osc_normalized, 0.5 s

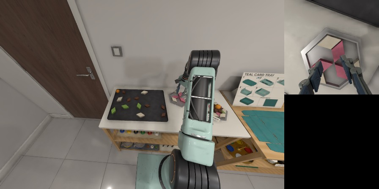R 622 -170 81, 0 -1 -100, 81 59 -1, 47. Base. Camera 0 140 714, 68 4 -73, 6 -100 0

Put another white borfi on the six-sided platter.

[0.125, 0.701, 0.000, 0.005, 0.002, 0.060, 0.31, 0.000, 0.000, 0.000]
